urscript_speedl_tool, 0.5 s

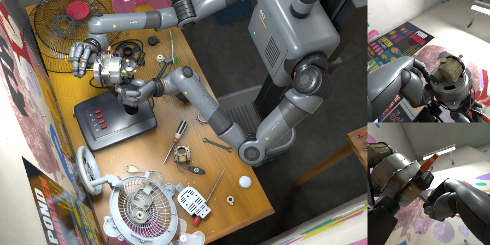R -281 987 562, -16 -4 -99, -3 -100 4, 0, tips 16 43 122, 24 51 124, 6 47 123, -14 43 56. L -179 1014 536, -96 -25 12, 1 42 91, 0, tips 17 -38 108, 25 -55 109, 6 -44 75, -13 -40 66. Base. Camera 1384, 3 93 38, 100 -4 0

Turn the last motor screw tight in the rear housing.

speedl(in_tool([0.000, 0.000, 0.000, 0.00, 0.00, 0.00]), a=5) # right
rq_move(254) # right
set_thumb([-0.008, -0.053, 0.024]) # right
set_index([0.002, 0.029, 0.011]) # right
set_middle([0.000, 0.025, 0.016]) # right
set_ring([0.000, 0.002, -0.003]) # right
speedl(in_tool([0.002, -0.002, 0.001, -0.32, -0.08, 0.67]), a=5) # left
rq_move(255) # left
set_thumb([0.001, -0.001, -0.003]) # left
set_index([0.000, 0.006, -0.004]) # left
set_middle([0.000, 0.000, -0.006]) # left
set_ring([0.000, 0.000, -0.003]) # left
set_base([0.000, 0.000, 0.000])
